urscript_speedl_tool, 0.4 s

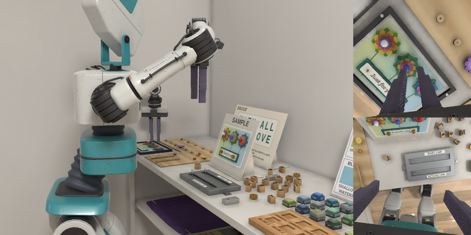R 80 144 1433, 0 100 0, 16 0 -99, 128. L -109 407 1925, 1 100 0, 100 -1 -9, 22. Base. Camera 448, 0 15 99, 100 0 0

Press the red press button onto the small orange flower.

speedl(in_tool([0.000, 0.000, 0.000, 0.00, 0.00, 0.00]), a=5) # right
rq_move(0) # right
speedl(in_tool([-0.102, 0.169, -0.007, -0.01, 0.00, 0.18]), a=5) # left
rq_move(202) # left
set_base([0.000, 0.000, 0.000])
